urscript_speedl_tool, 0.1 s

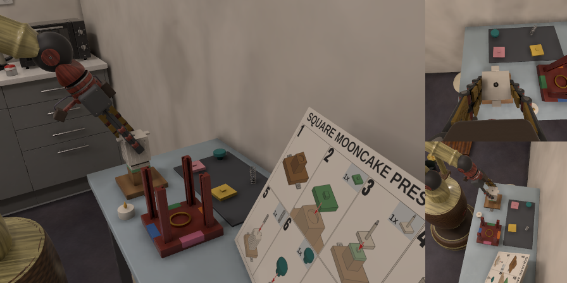R -226 360 842, 43 87 23, 47 1 -88, 57. Camera 486, -3 41 91, 100 7 0

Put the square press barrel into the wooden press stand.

speedl(in_tool([-0.026, 0.002, 0.041, 0.00, 0.00, 0.00]), a=5)
rq_move(156)
